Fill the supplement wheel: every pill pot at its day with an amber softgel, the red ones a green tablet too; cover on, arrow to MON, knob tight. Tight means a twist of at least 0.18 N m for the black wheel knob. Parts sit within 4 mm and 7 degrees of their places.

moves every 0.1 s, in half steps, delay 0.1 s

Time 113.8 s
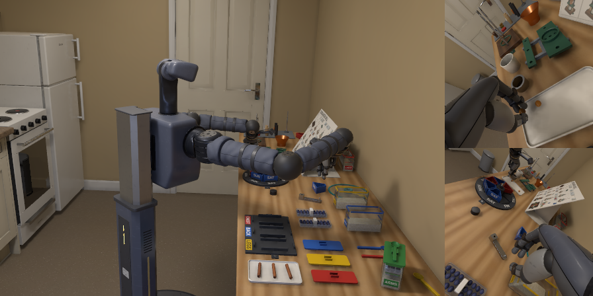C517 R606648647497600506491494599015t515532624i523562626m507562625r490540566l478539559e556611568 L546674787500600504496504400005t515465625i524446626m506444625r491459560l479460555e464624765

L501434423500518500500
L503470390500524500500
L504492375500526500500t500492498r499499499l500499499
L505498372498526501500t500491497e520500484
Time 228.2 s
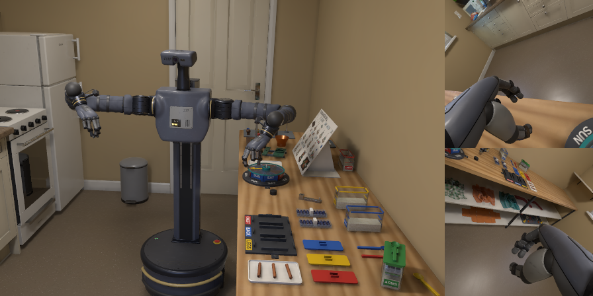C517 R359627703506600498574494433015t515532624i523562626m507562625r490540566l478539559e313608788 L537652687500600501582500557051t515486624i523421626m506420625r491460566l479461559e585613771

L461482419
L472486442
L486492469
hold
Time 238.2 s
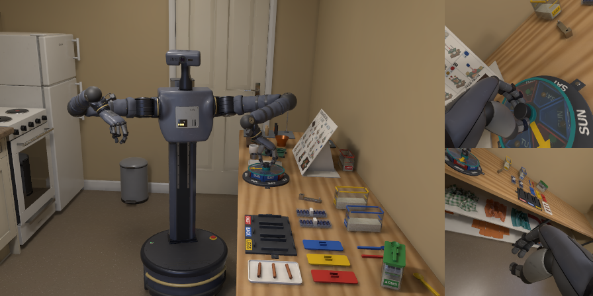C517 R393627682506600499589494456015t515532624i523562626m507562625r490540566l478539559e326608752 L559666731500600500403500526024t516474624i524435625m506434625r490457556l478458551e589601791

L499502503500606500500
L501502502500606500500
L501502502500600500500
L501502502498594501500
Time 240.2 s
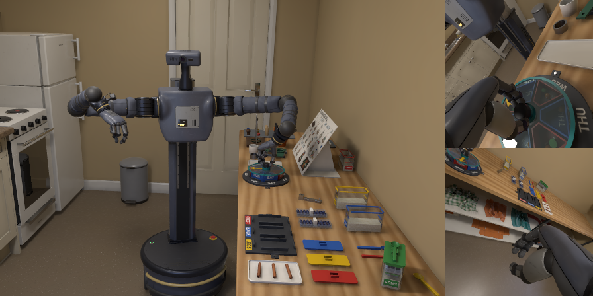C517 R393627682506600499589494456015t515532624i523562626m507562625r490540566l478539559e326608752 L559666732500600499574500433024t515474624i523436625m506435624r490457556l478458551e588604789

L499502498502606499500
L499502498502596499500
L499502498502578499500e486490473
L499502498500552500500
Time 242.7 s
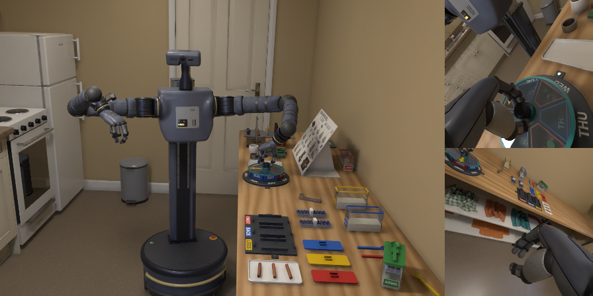C517 R393627682506600499589494456015t515532624i523562626m507562625r490540566l478539559e326608752 L559666731500600500590500456030t515476624i524432625m507431625r490458556l478459551e589604792

L500498500500396500500t500501500i500499500r500500505l501501505e511518596
L500498500498398501500r500500504l501501505
L498498501498400501500r500501503l501501503
L499500503500402500500r500501503l500500502
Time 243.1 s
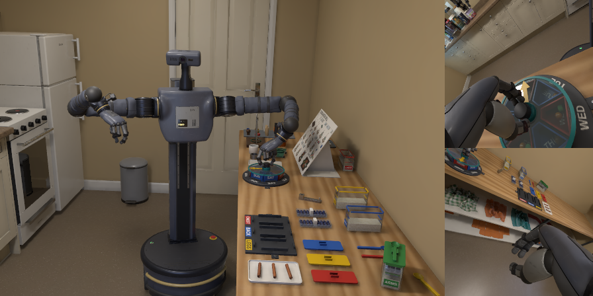C517 R393627682506600499589494456015t515532624i523562626m507562625r490540566l478539559e326608752 L559666731500600500595500532032t515477624i524430625m507429625r490460562l478460556e592609813

L501500502500404500500r500500502l500500502
L500498500500410500500r500500502
L497498499500414500500r500500502l500500502
L497500499500416500500r500500502
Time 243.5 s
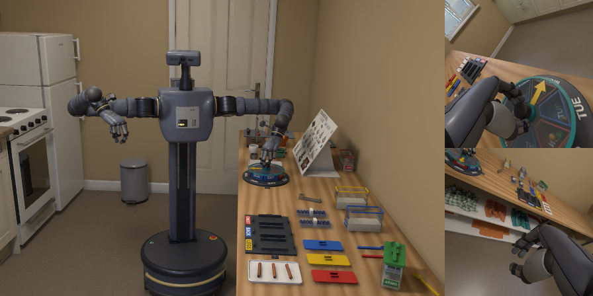C517 R393627682506600499589494456015t515532624i523562626m507562625r490540566l478539559e326608752 L559666732500600500551500586033t515477624i524430625m507429625r490460564l478461558e591616828

L500500500498418501500l501500501
L502500499500418500500
L502500499500414500500
L499500498500412500500
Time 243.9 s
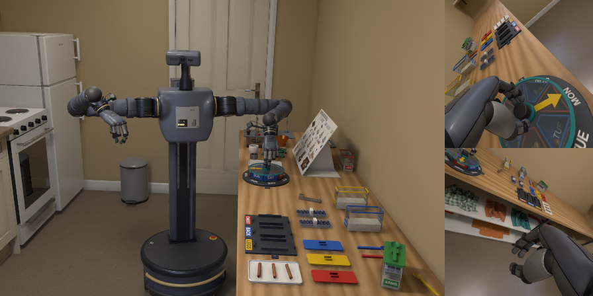C517 R393627682506600499589494456015t515532624i523562626m507562625r490540566l478539559e326608752 L558666732500600500492500600033t515477624i524430625m507429625r490460566l479461560e590616830

Re501500502 L499498498500406500500e510460413
L501498497502400499500
L501498497501398497500e495444372
L500502500502396499500
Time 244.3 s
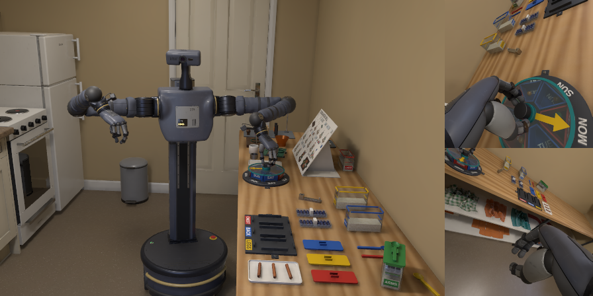C517 R393627682506600499589494456015t515532624i523562626m507562625r490540566l478539559e326608752 L559666732499600500430500572033t515477624i524430625m507429625r490460566l479461560e592609813

L502498499502396499500
L502500499502396499500
L501500502502406499500e474484418
L500500500502424499500
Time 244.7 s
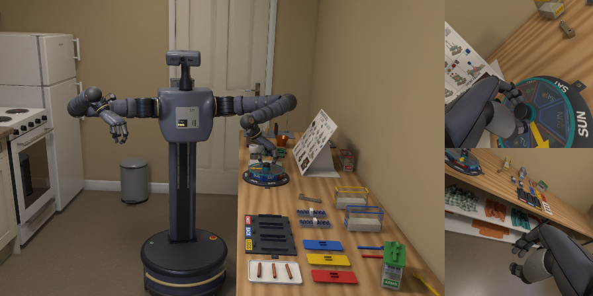C517 R393627682506600499589494456015t515532624i523562626m507562625r490540566l478539559e326608752 L559666731500600499400500503033t515477624i524430625m507429625r490460566l479461560e588602789

L500498500502450499500e485486465
hold
hold
hold
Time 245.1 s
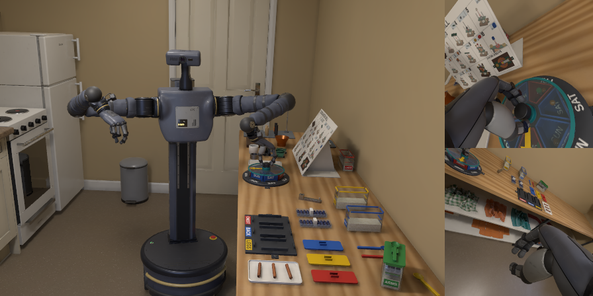C517 R393627682506600499589494456015t515532624i523562626m507562625r490540566l478539559e326608752 L559666731501600500406500465033t515477624i524430625m507429625r490460566l479461560e585599781

L500500500500500500500
hold
hold
Lt500496500i500505500m500505500
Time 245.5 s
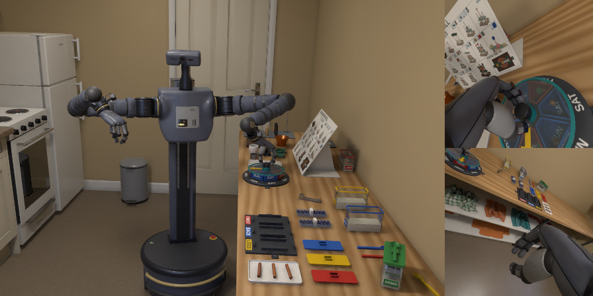C517 R393627682506600499589494456015t515532624i523562626m507562625r490540566l478539559e326608752 L559666732501600500406500465033t515477624i524430625m507429625r490460566l479461560e585599780

L500500500500502500500
L500500500500504500500t500496500i500506500m500505500
L500500500500506500500t500499500i500502500m499501500
L500500500500510500500t501493499i499504499m499503499r500499498l500500499
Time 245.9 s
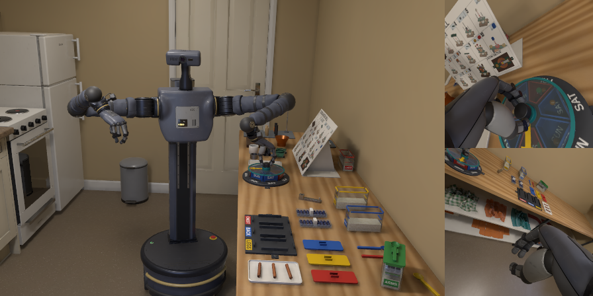C517 R393627682506600499589494456015t515532624i523562626m507562625r490540566l478539559e326608752 L559666732501600500406501466027t515475624i524433626m507433626r490460566l479461560e585599781

L500500500500516500500t501487497i499506498m499506498r500500497l500500497
L500500500500532500500t501486496m500506497
L500500500501552502500t501485496i499508498m500508497r500500497l501500497
L501500502501574502500r500500497e520504559
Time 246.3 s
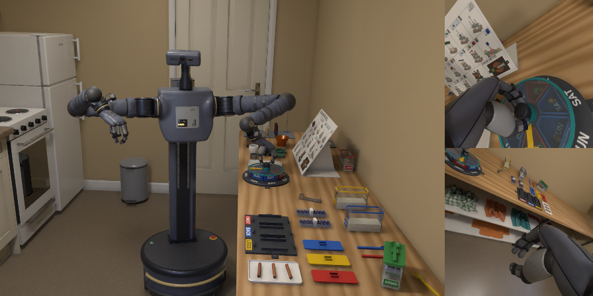C517 R393627682506600499589494456015t515532624i523562626m507562625r490540566l478539559e326608752 L559666731501600500402501480025t515473624i524434625m506434625r490460564l479461557e586599783

L501498502500592500500t500486497m500507498r500500497l500500498
L500498500498602501500r500500497l500500498
L500500500498604501500
L499500503500602500500r500499497l500499498
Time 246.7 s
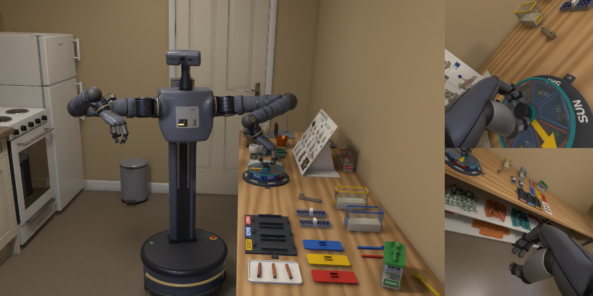C517 R393627682506600499589494456015t515532624i523562626m507562625r490540566l478539559e326608752 L559666731500600500410500543024t516474624i524435625m506434625r491460560l479460555e591603800

L499500503500602500500
L500500500500598500500
L500500500498592501500t499486496r499499498l500499498
L501500502499588503500
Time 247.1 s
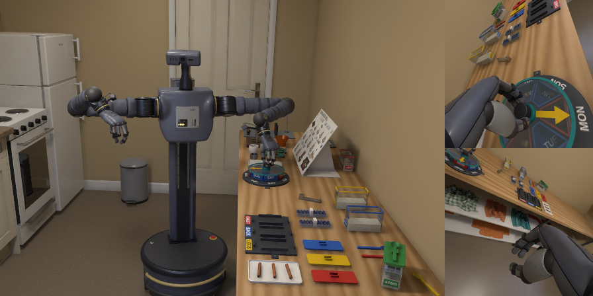C517 R393627682506600499589494456015t515532624i523562626m507562625r490540566l478539559e326608752 L559666732501600501464500593024t516473624i524435625m506434625r491459558l479460553e591613824

L500500500501584502500
L500500500500582500500r500498499
L500500500500582500500
L500500500500582500500
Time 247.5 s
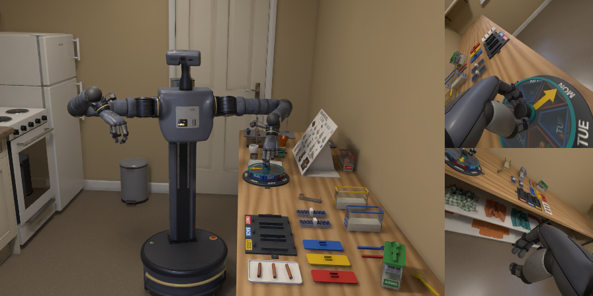C517 R393627682506600499589494456015t515532624i523562626m507562625r490540566l478539559e326608752 L559666732500600500526500597024t515473624i524435625m506434625r490458556l478459551e590616831

L500500500500588500500
L500500500500594500500
L500500500500600500500
L500500500500602500500e502464408
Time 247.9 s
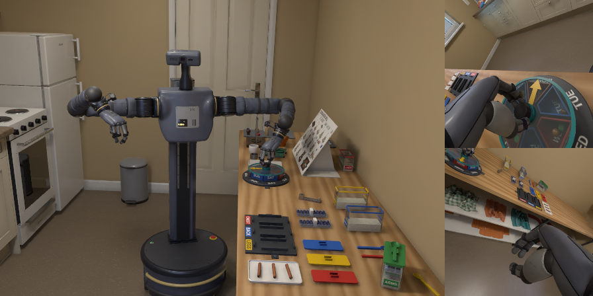C517 R393627682506600499589494456015t515532624i523562626m507562625r490540566l478539559e326608752 L559666732500600500579500561024t515473624i524435625m506434625r490457556l478459551e592613822

L500500500502604499500
L500500500502604499500
L500500500502604499500e484476401
L500500500502604499500t498486496
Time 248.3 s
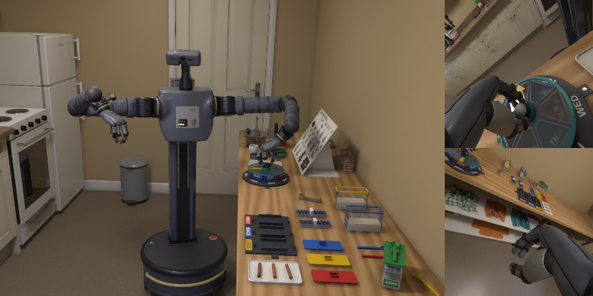C517 R393627682506600499589494456015t515532624i523562626m507562625r490540566l478539559e326608752 L559666732499600499599501490024t515473624i524435625m506434625r490457556l478459551e591606802

L500500500501604497500
L500500500501606497500e474480424
L498500501501606497500e471474430
L498500501501604497500
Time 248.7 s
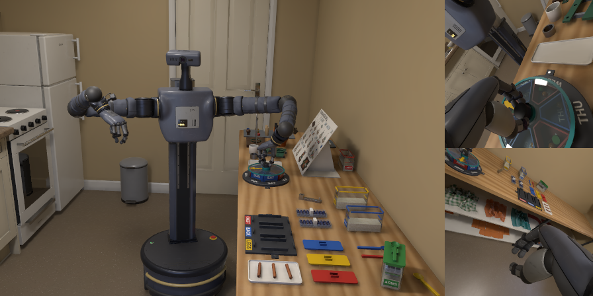C517 R393627682506600499589494456015t515532624i523562626m507562625r490540566l478539559e326608752 L559666732499600500564500423024t515473624i524435625m506434625r490457556l478459551e587602784

L498498501499592498500e479482461
L498498501499574498500
L498498501501548497500
hold
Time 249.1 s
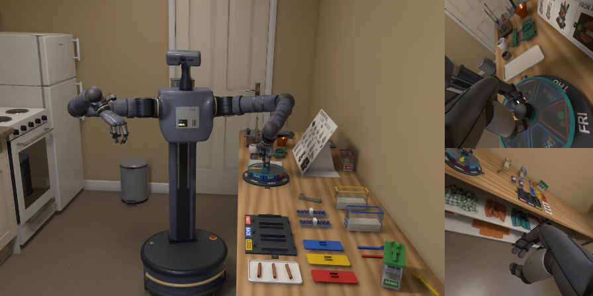C517 R393627682506600499589494456015t515532624i523562626m507562625r490540566l478539559e326608752 L559666732499600500503500400024t515474624i524435625m506434625r490457556l478459551e583599776

hold
Li499506498m500506498
L498498501499498498500t499493498i500503499m500503499
L498498501499496498500t500501500i500499500m500499500
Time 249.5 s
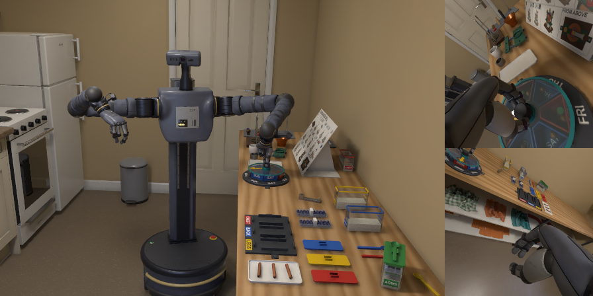C517 R393627682506600499589494456015t515532624i523562626m507562625r490540566l478539559e326608752 L559666732499600501494501400024t515474624i524435625m506434625r490457556l478459551e582599775

L498498501499492498500t500502500i500498500m500498500
L500500500499486498500t500503500i500497500m500497500
L500500500499468498500t500503500i500497500m500497500
L501500502499450498500
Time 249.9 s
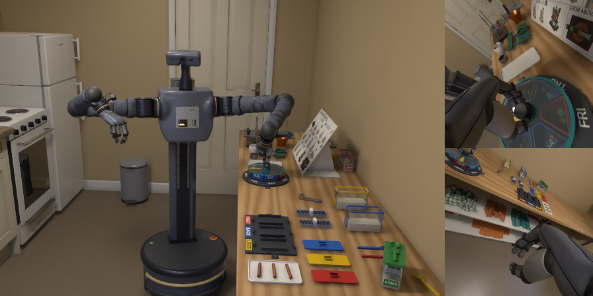C517 R393627682506600499589494456015t515532624i523562626m507562625r490540566l478539559e326608752 L558666731499600500503500400030t515476624i524432625m506431625r490457556l478459551e582599775

L501500502500426500500t500501500i499499500e514508525
L502500499500406500500i499498500r500501502l500501502
L503500501500398500500r500502506l500502505e523508555
L501500502500398500500i500499500r500501505l500501504
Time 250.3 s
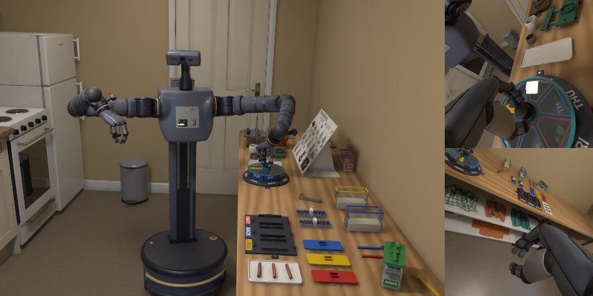C517 R393627682506600499589494456015t515532624i523562626m507562625r490540566l478539559e326608752 L558666731500600500559500419033t515478624i523430626m506430625r490458557l478459552e585601781

L501498502500398500500t500499500r500501503
L501498502498398501500r500500502l501501503
L501498502498398501500r500500502e517518592
L500498500500398500500r500500502l501501503
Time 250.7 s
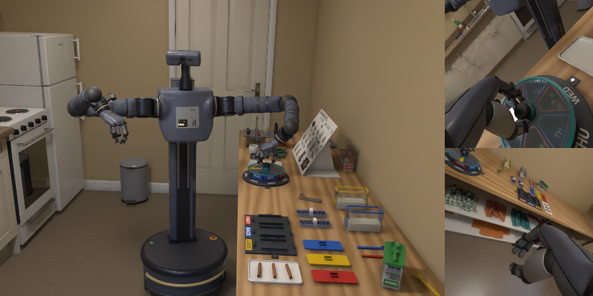C517 R393627682506600499589494456015t515532624i523562626m507562625r490540566l478539559e326608752 L559666732500600500599500484033t515477624i524429626m506430625r490459562l479461557e591605797

L498500501500398500500r500500502
L499500503500398500500r500500502
L501498502500402500500r500500502l500500501
L500500500500406500500
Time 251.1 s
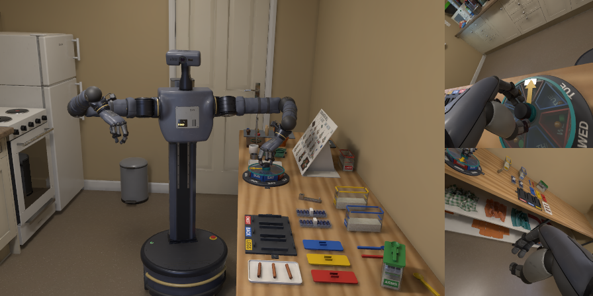C517 R393627682506600499589494456015t515532624i523562626m507562625r490540566l478539559e326608752 L559666732500600500583500556033t515477624i524429626m506430625r490459564l479461559e592611818

L497500499500410500500r500501501
L498500501500414500500
L500498500500416500500
L500498500500418500500
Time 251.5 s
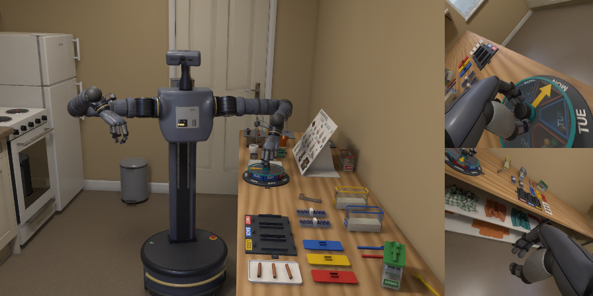C517 R393627682506600499589494456015t515532624i523562626m507562625r490540566l478539559e326608752 L559666732500600500530500595033t515477624i524429626m506430625r490460566l479461559e590616830

L500500500500418500500
L499500498499414498500
L501500497499410498500
L501500497500406500500e510462417
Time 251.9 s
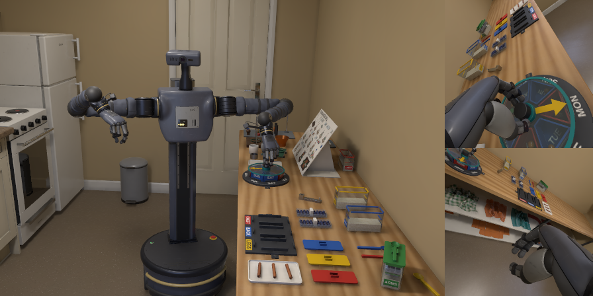C517 R393627682506600499589494456015t515532624i523562626m507562625r490540566l478539559e326608752 L558666732500600500469500595033t515477624i524429626m506430625r490460566l479461559e591615827

L501500497500402500500e503446390
L501500497500398500500
L502500499502396499500
L500500500504396499500
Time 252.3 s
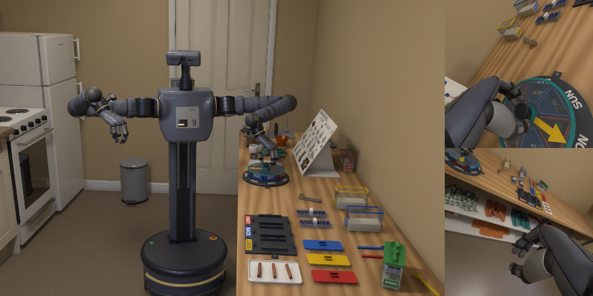C517 R393627682506600499589494456015t515532624i523562626m507562625r490540566l478539559e326608752 L558666731499600499413500550033t515477624i524429626m506430625r490460566l479461559e592606806

L501500502504396499500e470470392
L501500502502406499500
L500498500502424499500
L500500500502450499500
